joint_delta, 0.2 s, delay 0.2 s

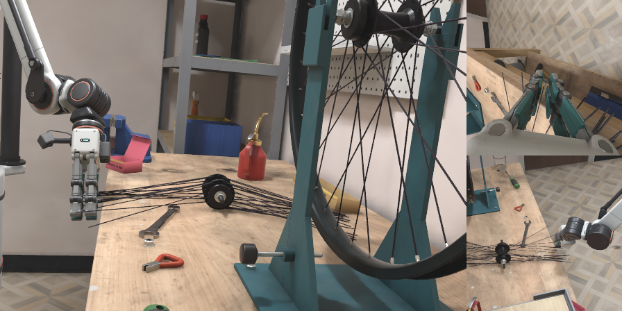R joints -10 20 151 -29 68 -27, 566 -23 -4, 44 -38 -81, -53 62 -58, 13. Torso joints 18. Camera 1302 -673 275, -52 84 -15, 84 54 10

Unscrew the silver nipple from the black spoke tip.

R627536358799698249500
